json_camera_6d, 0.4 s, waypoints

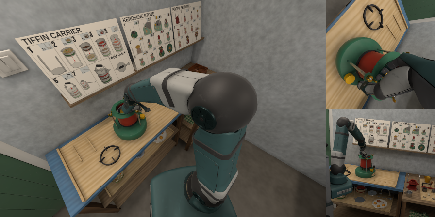R -167 -5 697, 19 -4 98, -85 50 19, 16, tips 47 26 122, 21 69 126, 6 44 74. Base. Camera 773, 0 -66 -75
{"arm": {"position": [-0.167, -0.005, 0.697], "rotation": [0.492, 0.868, -0.066, -0.848, 0.496, 0.187], "gripper": 0.016, "thumb": [0.047, 0.026, 0.122], "index": [0.021, 0.069, 0.126], "middle": [0.006, 0.044, 0.074]}, "base": [0.000, 0.000, 0.000]}

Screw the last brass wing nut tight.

{"arm": {"position": [-0.167, -0.005, 0.697], "rotation": [0.489, 0.870, -0.068, -0.851, 0.493, 0.184], "gripper": 0.000, "thumb": [0.044, 0.048, 0.118], "index": [0.021, 0.053, 0.122], "middle": [0.006, 0.044, 0.074]}, "base": [0.000, 0.000, 0.000]}
